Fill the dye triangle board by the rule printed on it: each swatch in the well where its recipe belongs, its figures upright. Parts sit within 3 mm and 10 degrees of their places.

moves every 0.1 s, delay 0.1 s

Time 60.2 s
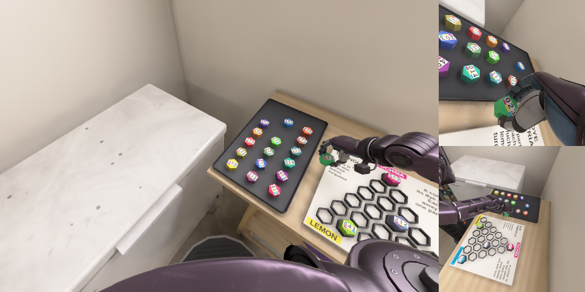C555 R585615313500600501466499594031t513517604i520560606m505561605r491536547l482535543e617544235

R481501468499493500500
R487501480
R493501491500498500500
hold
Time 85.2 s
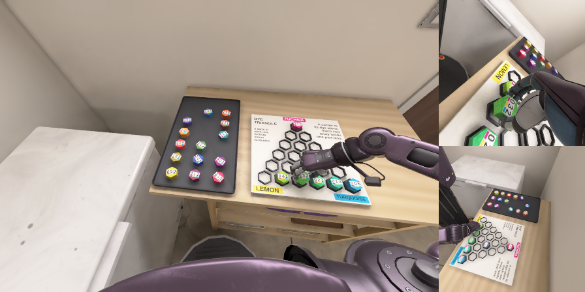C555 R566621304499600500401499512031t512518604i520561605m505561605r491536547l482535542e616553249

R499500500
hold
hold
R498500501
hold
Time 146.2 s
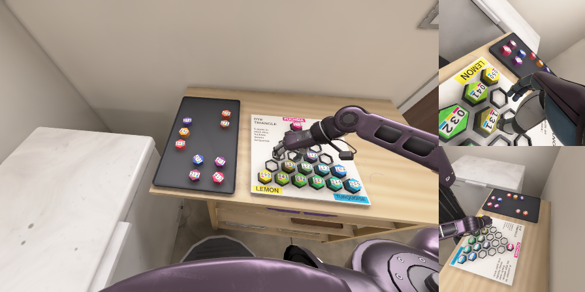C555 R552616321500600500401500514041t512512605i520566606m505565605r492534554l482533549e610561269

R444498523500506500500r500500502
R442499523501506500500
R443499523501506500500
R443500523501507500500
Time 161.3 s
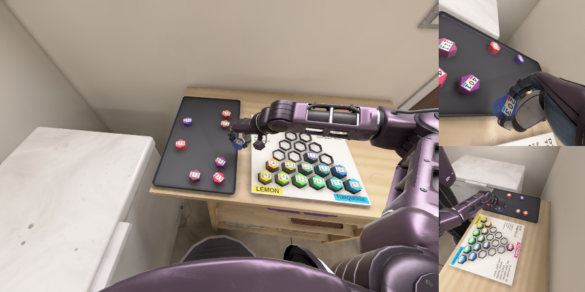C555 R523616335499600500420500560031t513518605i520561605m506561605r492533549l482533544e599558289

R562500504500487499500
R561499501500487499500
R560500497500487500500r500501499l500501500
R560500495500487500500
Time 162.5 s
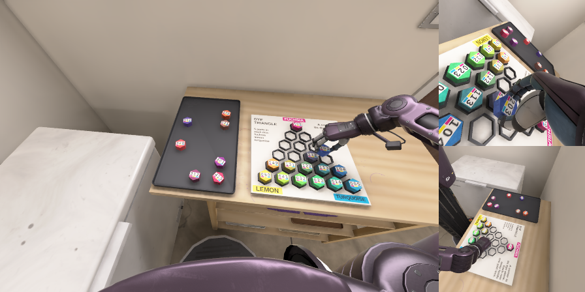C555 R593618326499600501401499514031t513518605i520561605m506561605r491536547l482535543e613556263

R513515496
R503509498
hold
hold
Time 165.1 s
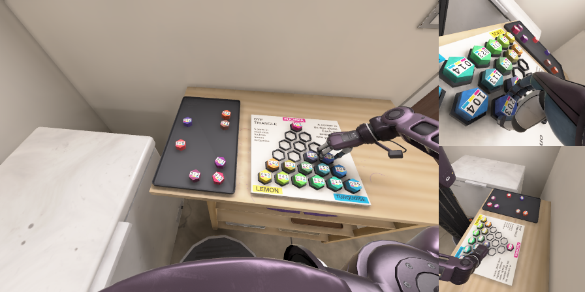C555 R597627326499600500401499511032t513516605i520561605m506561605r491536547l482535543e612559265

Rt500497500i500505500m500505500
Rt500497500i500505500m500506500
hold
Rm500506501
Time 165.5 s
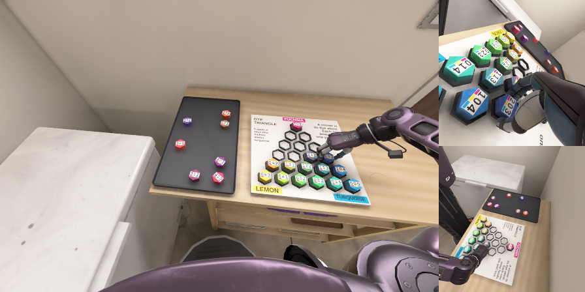C555 R597627326499600500401499511039t513513605i520566605m506562605r491536547l482535543e612559265

Rm500506501
R498495500
R498487500m500507501
R492478503m500507501
R482472507m500502500
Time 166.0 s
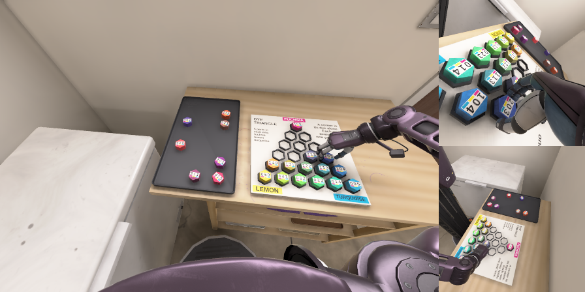C555 R597624326500600500401500511042t513512605i520566606m506568606r491536547l482535543e612558264

R469474514500501500500m500498500r500500502l500500501
R457483520500503500500m500497500r500499503l500498505
R449493523500504500500t499500500m500497500r500498506l500499503
R446498524500503500500r500499503
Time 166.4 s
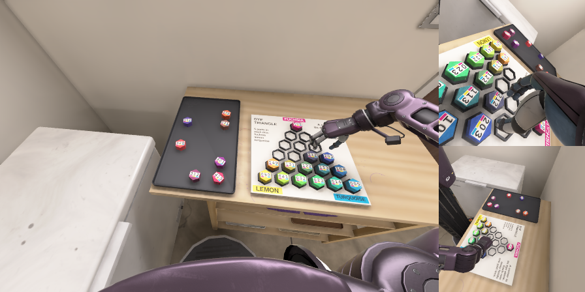C555 R584616332500600500401500514042t513512605i520566606m506567606r491535549l482534546e611557269

R445499525501503500500l501499502e487502527
R446499525501503500500r500500502l501499503
R446499524501504500500
R446500523500504500500
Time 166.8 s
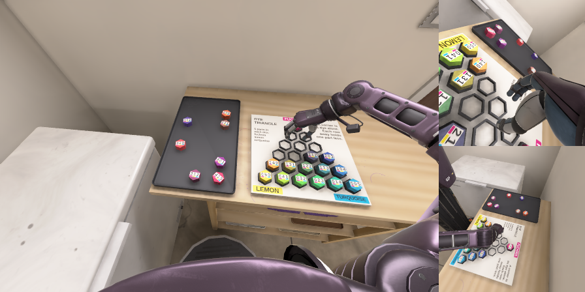C555 R563615342500600500402500518041t513512605i520566606m506566606r491534553l482533549e605558280

R446500524500503500500r500500502l500500501
R446499524500503501500e473501533
R445499524501503501500
R446499524501504500500
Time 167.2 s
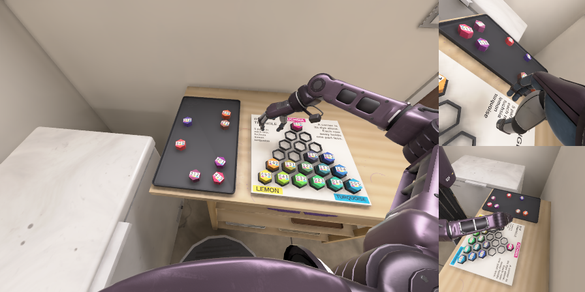C555 R542615351500600499403500522041t513512605i520566606m506566606r491534555l482532550e594559293

R446500524501504500500
R446500524501504500500
R449502523501503500500
R451506521501503500500e457502525
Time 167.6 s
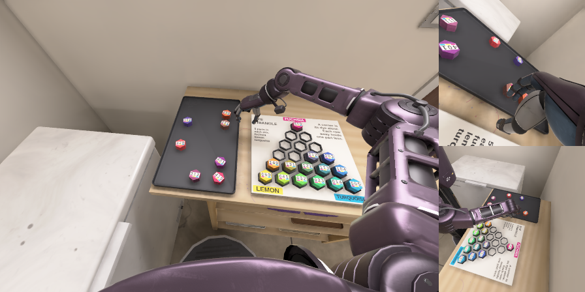C555 R521615361500600500404500527041t513512605i520566606m506566606r491534555l482533550e579561305

R460511517
R473514511501502500500
R487513505i500499500
hold
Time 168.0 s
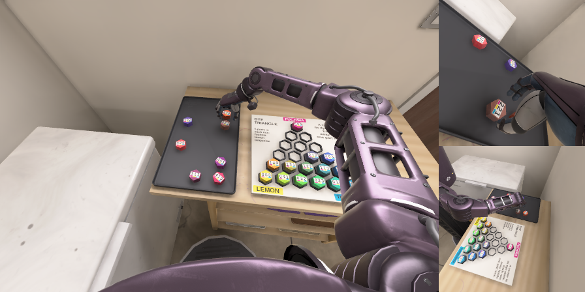C555 R507620367500600500405500530041t513512605i520566606m506566606r491534555l482533550e568563310

R498502500
R499500499
hold
R500500499
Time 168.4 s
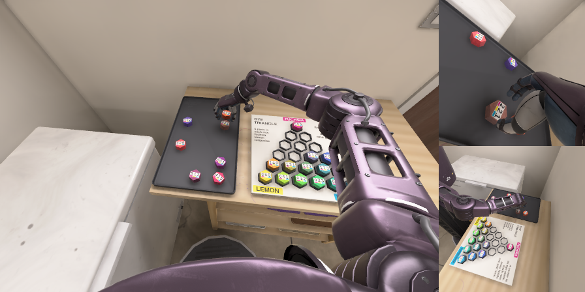C555 R506621368500600500405500530041t513512605i520566606m506566606r491534555l482533550e567564310

R499505499500499500500
R499511499
R498515499
R499515499
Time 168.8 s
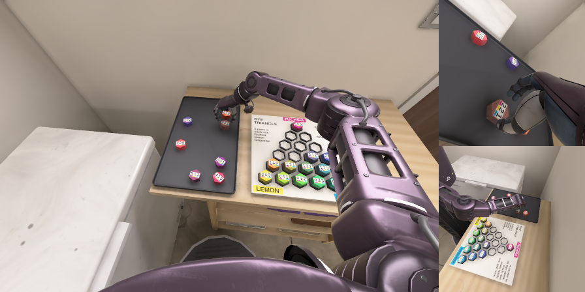C555 R506624368500600500404500529041t513512605i520566606m506566606r491534555l482533550e566566310

R499512499
R499509499
hold
hold
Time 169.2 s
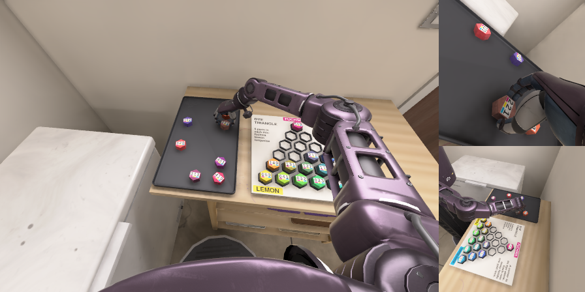C555 R506629368500600500404500529041t513512605i520566606m506566606r491534555l482533550e565568310

hold
hold
hold
R500499498
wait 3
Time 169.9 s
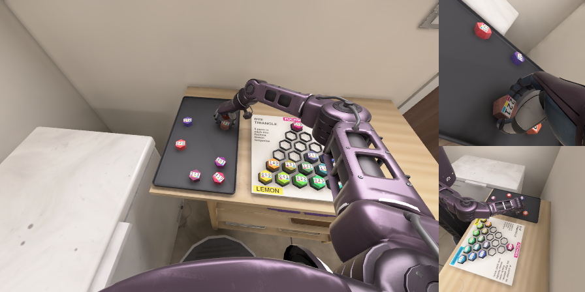C555 R507629368500600500404500530041t513512605i520566606m506566606r491534555l482533550e565568310

Rt500506500i500493500m500493500
Rt500502500i500498500m500498500
Rt500507499i499496499m500496499r500500499l501500499
Rt500500499i500499500m500494500r500500501l501500500
Ri500499500m500494500
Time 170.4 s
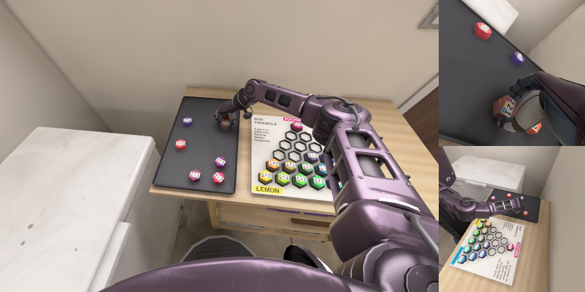C555 R507629368500600500404500530034t513516604i520562605m506562605r491534555l482532550e565568310

Rt500504500i500498500m500499500r500500501
Rt501512498i499496499m499499498r500500498l500501499
Rt501517497i499494499m499497498l500500498
R499498499m500495498r500500497
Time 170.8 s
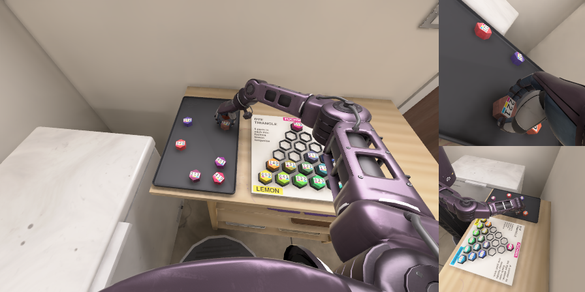C555 R506629368500600500404500529032t513516604i520561605m505561605r491534555l482533549e565568310

R499491499t501513498i499493499m500493498l501500498
R501481498i499492498r500500498l501501498
R509472493500499500500r500500498
R519469487500498500500r500500498l500500498e527479492
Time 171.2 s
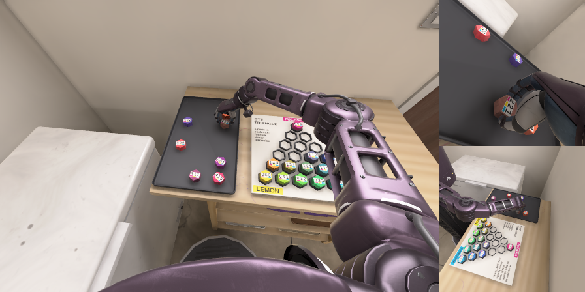C555 R507624367500600500404500529031t513517604i519561605m505561605r492534552l483533547e568565309

R532475479500497500500
R542485472500496500500t501514497i500494499r500500498l500500498
R547495469499496500500
R549498468499496500500
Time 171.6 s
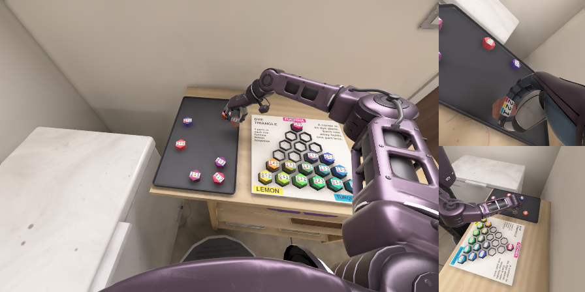C555 R520616359500600501403499525030t513518604i519559605m505561605r492534550l482533545e585560301

R548500469499496500500t500513497m500491497r500501498l500501499
R549500468500495499500
R549500468499495499500e534495463
R549500467499495500500e531495462
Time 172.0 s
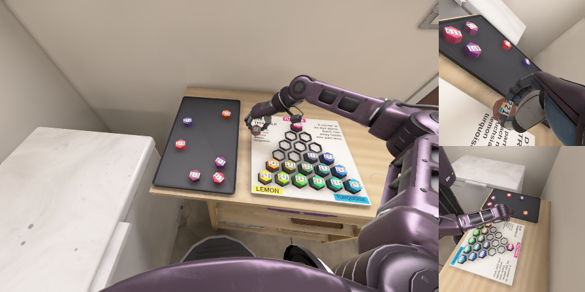C555 R539616347500600501402500520028t513519604i520557605m505562605r492535548l482534544e599560288

R548501468499496500500e527495463
R549502468499496500500
R546504470500496500500
R541508473500496500500
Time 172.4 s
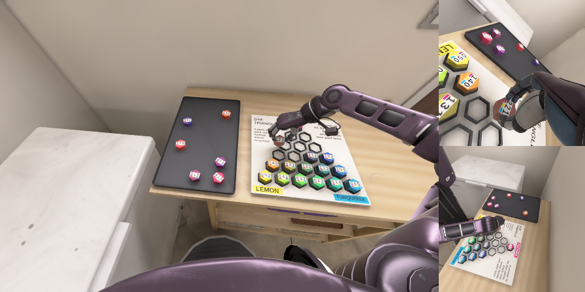C555 R556616336500600500401500515028t513519604i520558605m505562605r492535548l482534543e607558277

R528513481
R515515490499499499500
R505511497
hold
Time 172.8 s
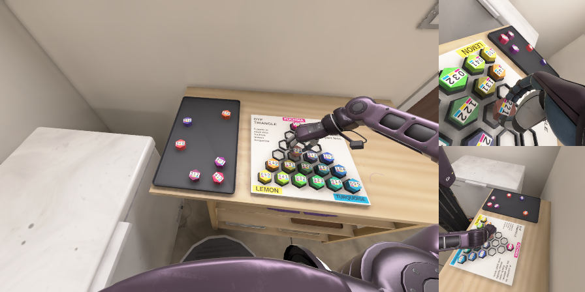C555 R569621329500600500401500511028t513519604i520558605m505562605r492535548l482534543e611559268

hold
hold
R499499500496499502500
R500499501492499505500
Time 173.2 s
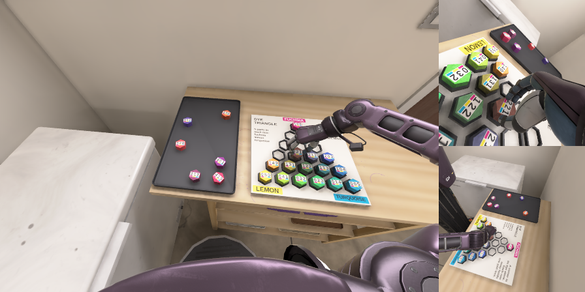C555 R569622328500600500401500511028t513519604i520558605m505562605r492535548l482534543e611559268

R500499502490499507500
R500499502490499506500
R500499502490499506500
R500499502490499506500
